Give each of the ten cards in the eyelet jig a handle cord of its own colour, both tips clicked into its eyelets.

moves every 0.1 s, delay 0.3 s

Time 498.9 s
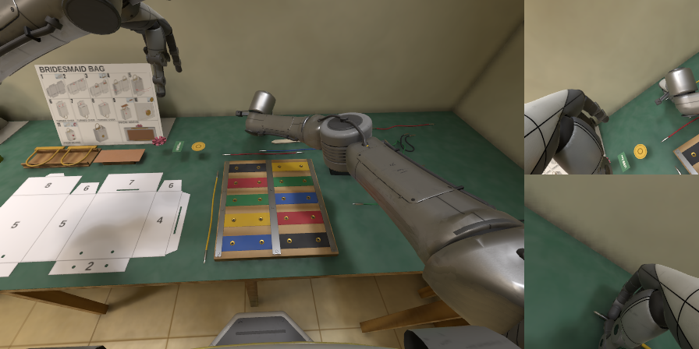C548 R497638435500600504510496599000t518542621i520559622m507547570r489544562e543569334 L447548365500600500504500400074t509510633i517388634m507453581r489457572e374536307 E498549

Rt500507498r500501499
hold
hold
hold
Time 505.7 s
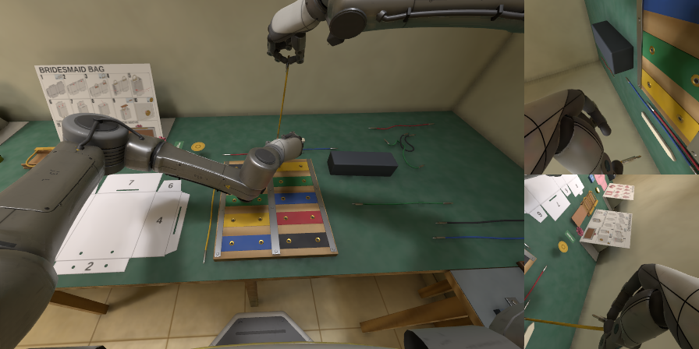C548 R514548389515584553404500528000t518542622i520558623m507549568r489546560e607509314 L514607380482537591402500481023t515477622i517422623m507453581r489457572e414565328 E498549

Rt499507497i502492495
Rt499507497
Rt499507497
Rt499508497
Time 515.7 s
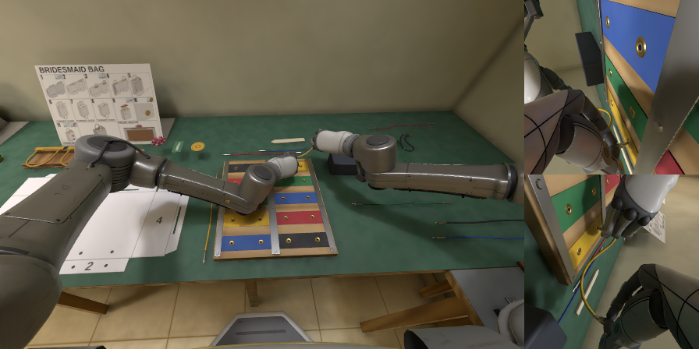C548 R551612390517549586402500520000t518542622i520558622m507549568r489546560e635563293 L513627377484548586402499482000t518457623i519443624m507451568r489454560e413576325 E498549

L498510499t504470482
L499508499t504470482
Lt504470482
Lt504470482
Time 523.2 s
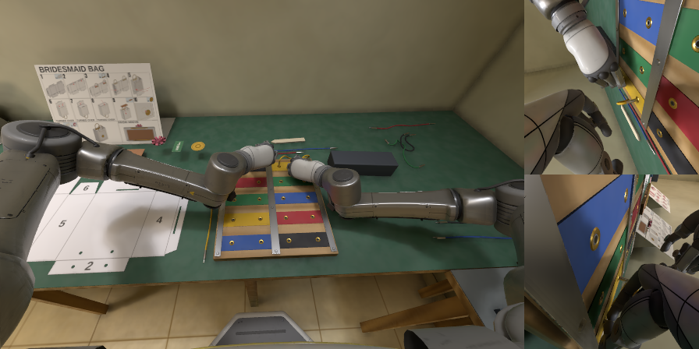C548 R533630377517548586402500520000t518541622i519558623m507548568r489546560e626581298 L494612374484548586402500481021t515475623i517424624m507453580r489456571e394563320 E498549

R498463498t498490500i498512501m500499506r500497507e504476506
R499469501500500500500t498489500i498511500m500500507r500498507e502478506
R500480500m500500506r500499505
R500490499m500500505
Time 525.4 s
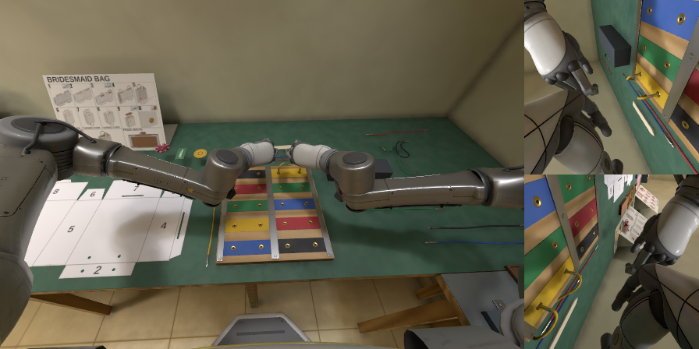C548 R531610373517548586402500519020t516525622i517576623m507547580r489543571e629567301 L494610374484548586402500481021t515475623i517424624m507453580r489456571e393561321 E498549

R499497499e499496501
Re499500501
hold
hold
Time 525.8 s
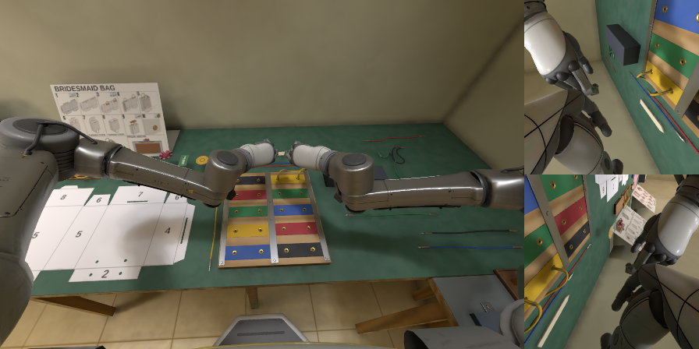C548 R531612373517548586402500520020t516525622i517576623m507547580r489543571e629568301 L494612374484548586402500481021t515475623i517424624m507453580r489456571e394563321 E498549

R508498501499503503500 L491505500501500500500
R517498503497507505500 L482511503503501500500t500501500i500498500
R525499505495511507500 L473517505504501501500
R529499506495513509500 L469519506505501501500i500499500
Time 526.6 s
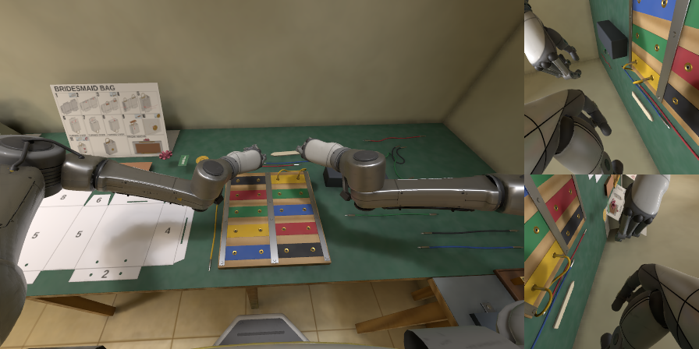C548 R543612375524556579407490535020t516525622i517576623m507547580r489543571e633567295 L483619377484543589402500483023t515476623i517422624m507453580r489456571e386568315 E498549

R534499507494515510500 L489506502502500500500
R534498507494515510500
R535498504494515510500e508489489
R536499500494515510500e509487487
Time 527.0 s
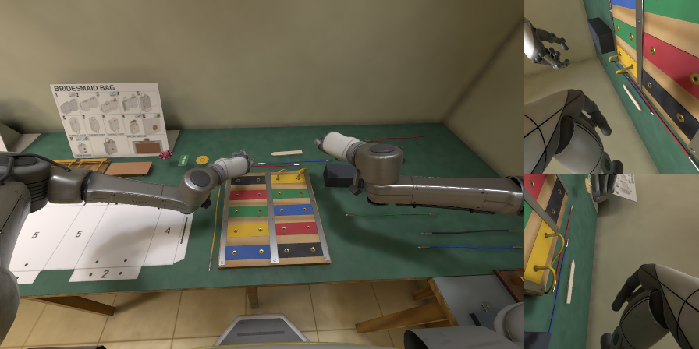C548 R560613378531569565421481558020t516525622i517576623m507547580r489543571e639564287 L474625379485538591401500484023t515476623i517422624m507453580r489456571e379573308 E498549

R536499494495515510500e510488483
R536499488495515510500e511485480
R536499480494514510500e512483475
R536498473494514510500e513479470
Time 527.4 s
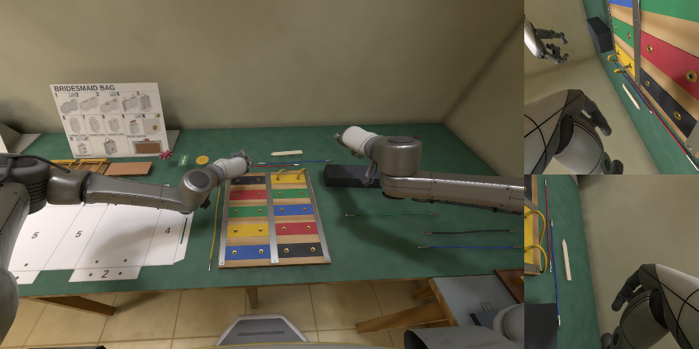C548 R575613378532579552439476575020t516525622i517576623m507547580r489543571e643559281 L474625379485538591401500484023t515476623i517422624m507453580r489456571e378573308 E498549

R536499466494515510500e512473468
R537500462494515509500e510468466
R537499460493514509500e508465463
R536500459493514510500e504462464
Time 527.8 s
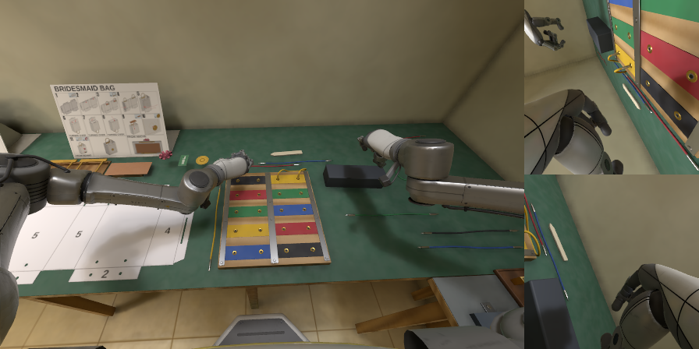C548 R590613368529588538460475588020t516525622i517576623m507547580r489543571e648549268 L474625379485538591401500484023t515476623i517422624m507453580r489456571e378572308 E498549

R536499459494515510500
R537499459494515510500
R537501459493514510500
R537504460493514510500
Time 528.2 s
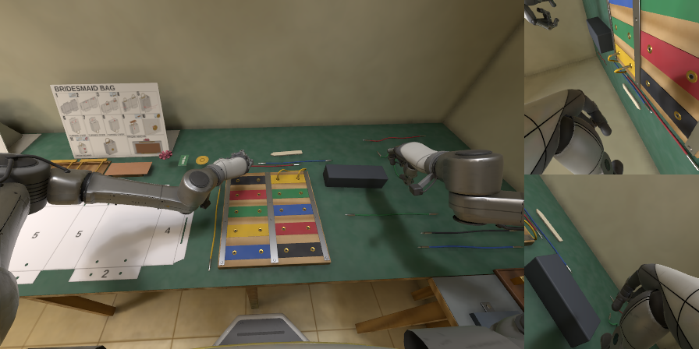C548 R604614353523594526480478595020t516525622i517576623m507547580r489543571e650537256 L474625379485538591401500484023t515476623i517422624m507453580r489456571e378573308 E498549

R536512462494514509500
R535521466494513509500
R532532472495511508500
R527539478496509507500
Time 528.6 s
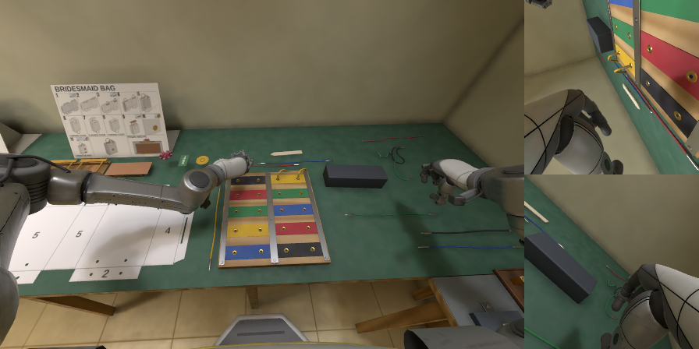C548 R621617334512598513505487599020t516525622i517576623m507547580r489543571e646514242 L474625380485538591401500484023t515476623i517422624m507453580r489456571e379573308 E498549

R521543484497507505500
R516543489497506503500
R511536492498504502500
R508526494499503502500
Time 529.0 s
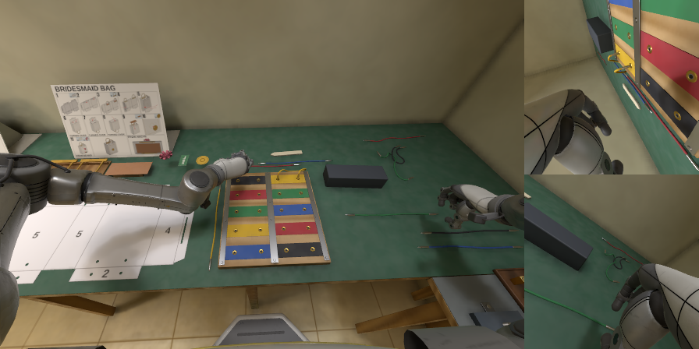C548 R631630325504600506519493598020t516525622i517576623m507547580r489543571e646516242 L474625380485538591401500484023t515476623i517422624m507453580r489456571e378573308 E498549

R504513496
R500504498
hold
hold
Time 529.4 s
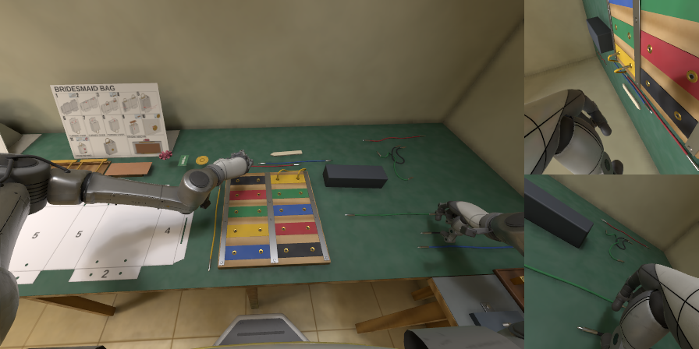C548 R635644322500600504524496597020t516525622i517576623m507547580r489543571e649526245 L473625379485538591401500484023t515476623i517422624m507453580r489456571e378573308 E498549

hold
hold
R500498499
R500497499
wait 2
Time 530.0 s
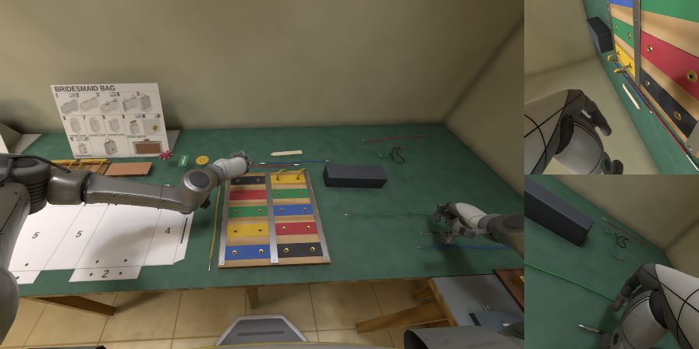C548 R636644322501600504524496597020t516525622i517576623m507547580r489543571e649527245 L473625379485538591401500484023t515476623i517422624m507453580r489456571e378573308 E498549

R500499499
R500500499t500502500i500499500
R499506499t501505500i501496500
R497512500500499500500
R497517500t501505500i501496500
R498517500500498499500t501505500i500496500
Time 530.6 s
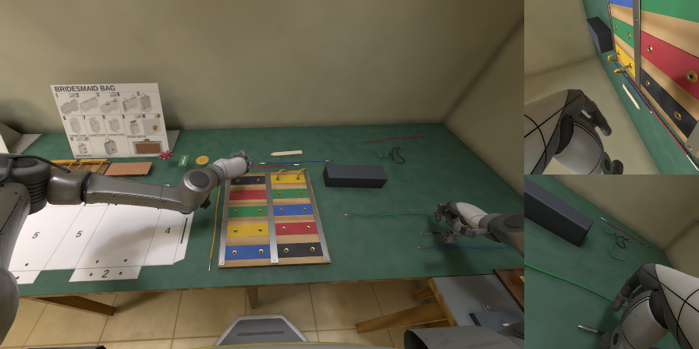C548 R636644322501600504524496597020t516526622i517576623m507547580r489543571e649527245 L473625379485538591401500484023t515476623i517422624m507453580r489456571e378573308 E498549

R498516499t501505500i500496500
R498513499t501505500i500496500
R499509499t501505500i500496500
R500505499t501504500i501496500
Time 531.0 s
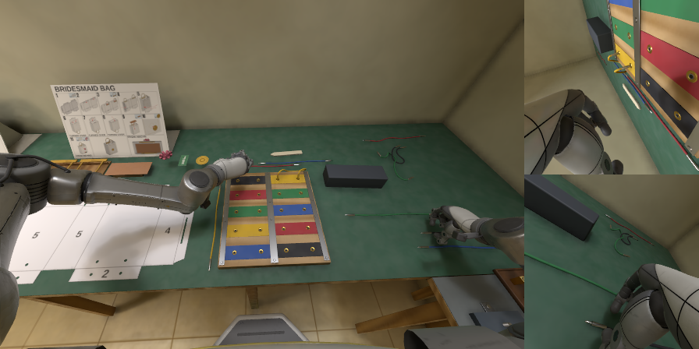C548 R635651323501600503523496597011t517532622i518571623m507547580r489543571e650533247 L473625379485538591401500484023t515476623i517422624m507453580r489456571e378573308 E498549

R499502499t501504500i501496500
Rt500504501i500496501
Rt501504501i500496501
Rt501504501i500496501
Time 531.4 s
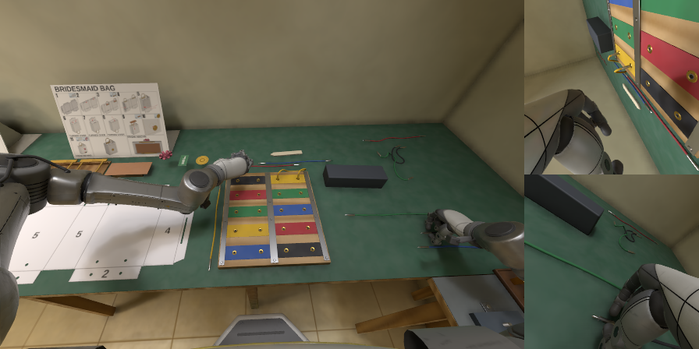C548 R635655323501600504522496597002t518538622i519566623m507547580r489543571e651537248 L473625380485538591401500484023t515476623i517422624m507453580r489456571e378573308 E498549

Rt501505500i501495500
Ri501495500
Rt500502499i500498499
Rt500505498i500496498m500500498r500501498
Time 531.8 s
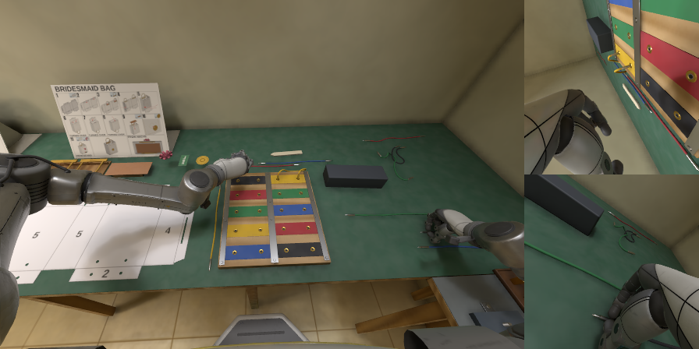C548 R635655323501600504522496597000t518543623i519562624m507547580r489543571e651537248 L474625380485538591401500484023t515476623i517422624m507453580r489456571e379573308 E498549

Rm500500497r500500497
Ri501495498m500500496r500500497
Rm500500497r500500497
hold
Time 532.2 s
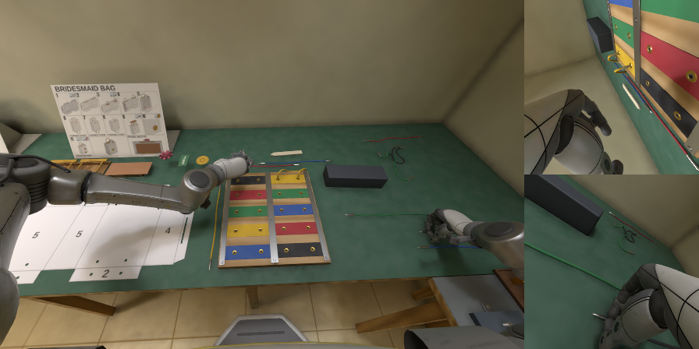C548 R635655323501600504522496597000t519544622i519561623m507547580r489543571e651537248 L474625380485538591401500484023t515476623i517422624m507453580r489456571e379573308 E498549

Rt500505498m500500498r500501498
hold
hold
R499494497
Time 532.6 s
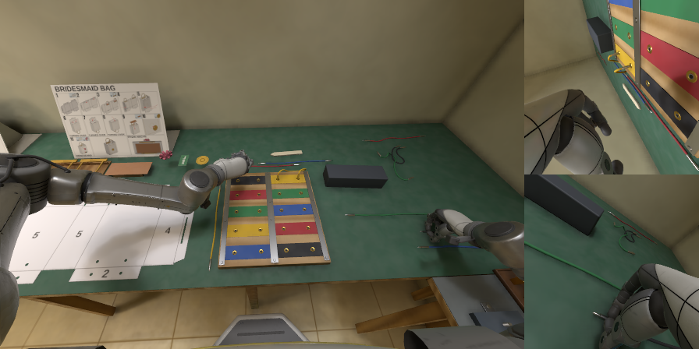C548 R635655323501600504522496597000t519545622i519561623m507547576r489544567e651537248 L474625380485538591401500484023t515476623i517422624m507453580r489456571e378573308 E498549

R499485498
R499475500
R497470502t501506498i501494498m500500499r500500499
R493466506500498499500t501507497i501494497m500500498r500501498
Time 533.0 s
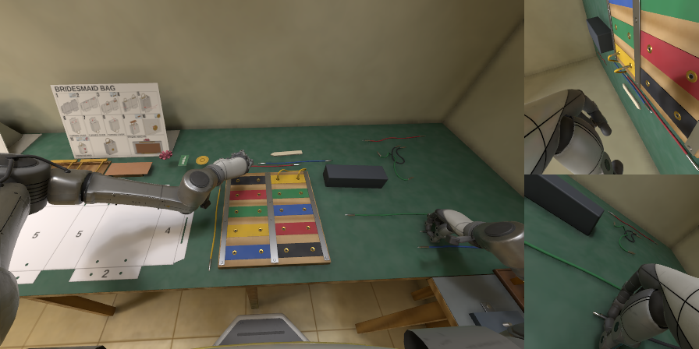C548 R635654323501600504522496597000t519545622i519561623m507547574r489544566e651535247 L473625379485538591401500484023t515476623i517422624m507453580r489456571e378573308 E498549

R490463512500497499500
R487461518500497498500t501509496i501492496m500500497r500501498
R483459523501496497500
R480457526501495497500t501510496i502491496m500501497r500501498
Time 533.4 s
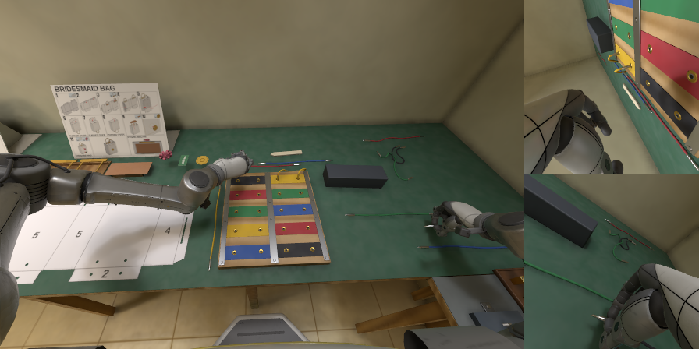C548 R634643324502600504521496598000t519545623i519560624m507547573r489545565e649527246 L473625380485538591401500484023t515476623i517422624m507453580r489456571e378573308 E498549

R479455528501495497500
R479453529501494496500
R479453528501494496500
R478453527501494496500t501510495i501490495m500500499r500500499
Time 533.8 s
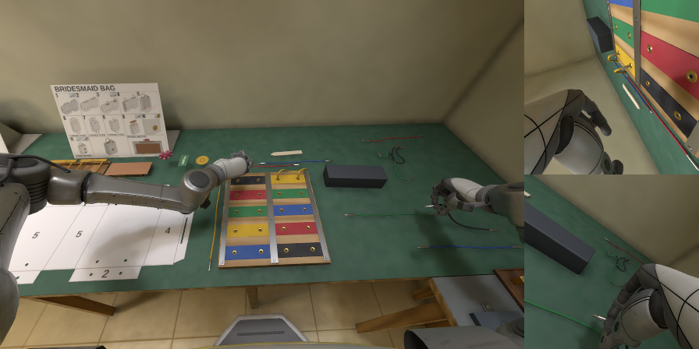C548 R627624335505600504515495599000t519545623i520560624m507548570r489546562e647520244 L473625379485538591401500484023t515476623i517422624m507453580r489456571e378573308 E498549

R478453526501495496500
R478451522501494496500
R477449517501494496500
R476447511501494496500
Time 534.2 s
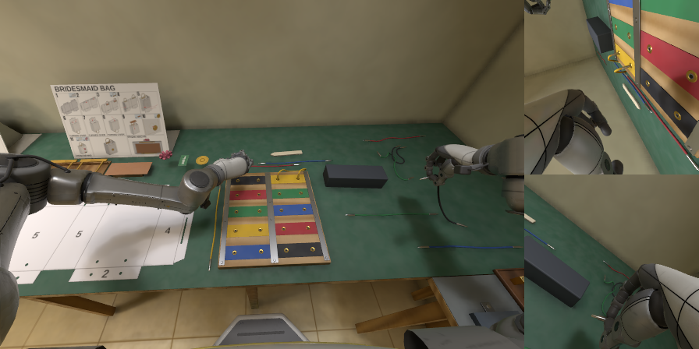C548 R618605348510599506506493600000t519545623i520560624m507548568r489546561e647519246 L474625379485538591401500484023t515476623i517422624m507453580r489456571e378573308 E498549

R475447506502494496500
R471450505502493496500
R464455507501492495500
R457466511501492495500e500520540
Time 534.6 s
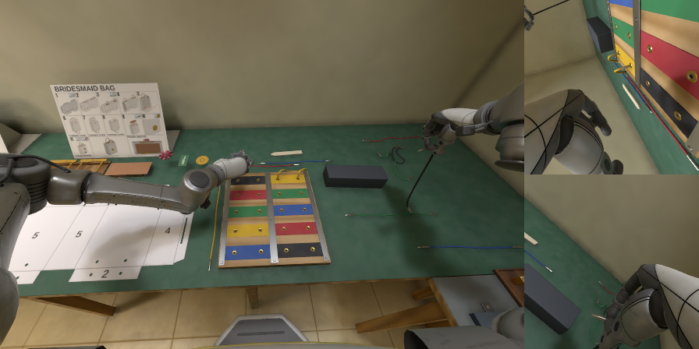C548 R609584354515599509497492600000t519545623i520560624m507548568r489546561e647519248 L474625379485538591401500484023t515476623i517422624m507453580r489456571e378573308 E498549

R450478516501492495500e496525554
R445489519501491495500
R444496519501491495500
R444499517502492495500
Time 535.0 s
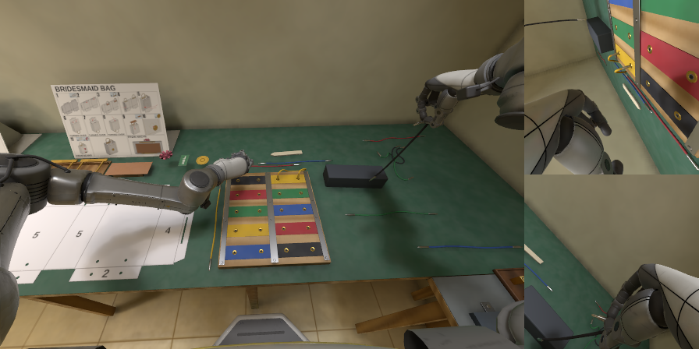C548 R594567359520597513485490598000t519545623i520560624m507548568r489546561e646525263 L474625380485538591401500484023t515476623i517422624m507453580r489456571e378573308 E498549

R443499515502492495500
R443499514502492495500
R442500513502491495500e462512555
R442500512502491495500e460507550
